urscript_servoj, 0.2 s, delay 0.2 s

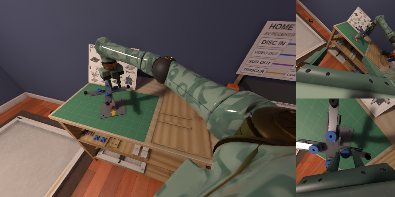R joints 92 20 -73 46 115 -118 -114, 646 -231 161, 1 -1 -100, -3 -100 0, 37. L joints -31 45 82 140 -91 96 -30, 292 367 317, 67 -56 -49, -46 -83 32, 110. Torso joints 314. Base. Head -40 43. Camera 140 -53 533, 57 -47 -68, -64 -77 0
servoj([1.5993, 0.3524, -1.2785, 0.8090, 2.0081, -2.0638, -1.9901]) # right
rq_move(169) # right
servoj([-0.5433, 0.7892, 1.4276, 2.4465, -1.5853, 1.6683, -0.5213]) # left
rq_move(0) # left
set_torso([0.314])
set_base([0.000, 0.000, 0.0000])
set_head([-0.6895, 0.7426])

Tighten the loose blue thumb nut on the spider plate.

servoj([1.5848, 0.3496, -1.2386, 0.8094, 1.9888, -2.0860, -2.2391]) # right
rq_move(255) # right
set_base([0.000, 0.000, 0.0001])
